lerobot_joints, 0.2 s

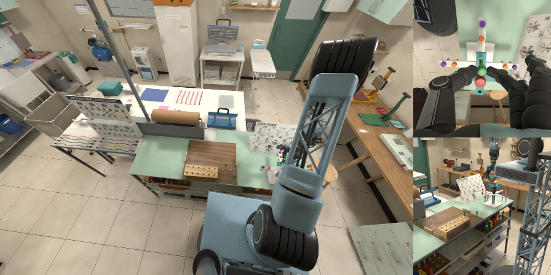R joints 8 47 -24 120 53 24 -78, 549 -252 1209, 3 2 -100, 100 4 3, 15, tips 0 -21 175, 30 95 177, 0 18 177, -30 96 176. Torso joints 946. Base. Camera 13 217 2087, 58 10 -81, 16 -99 0
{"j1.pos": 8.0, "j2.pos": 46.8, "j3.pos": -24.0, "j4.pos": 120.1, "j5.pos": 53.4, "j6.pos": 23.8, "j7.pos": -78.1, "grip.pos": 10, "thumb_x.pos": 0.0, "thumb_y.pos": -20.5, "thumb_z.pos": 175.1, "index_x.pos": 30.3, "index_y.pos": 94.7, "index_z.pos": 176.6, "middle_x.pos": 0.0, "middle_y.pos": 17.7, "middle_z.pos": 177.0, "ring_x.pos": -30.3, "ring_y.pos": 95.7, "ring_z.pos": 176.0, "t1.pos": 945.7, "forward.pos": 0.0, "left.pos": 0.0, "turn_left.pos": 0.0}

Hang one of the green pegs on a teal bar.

{"j1.pos": 10.1, "j2.pos": 48.0, "j3.pos": -21.5, "j4.pos": 119.8, "j5.pos": 54.9, "j6.pos": 22.0, "j7.pos": -79.9, "grip.pos": 0, "thumb_x.pos": 0.0, "thumb_y.pos": -12.5, "thumb_z.pos": 171.6, "index_x.pos": 30.3, "index_y.pos": 94.6, "index_z.pos": 176.7, "middle_x.pos": 0.0, "middle_y.pos": 4.1, "middle_z.pos": 171.4, "ring_x.pos": -30.3, "ring_y.pos": 96.1, "ring_z.pos": 175.8, "t1.pos": 945.7, "forward.pos": 0.0, "left.pos": -0.1, "turn_left.pos": 0.0}
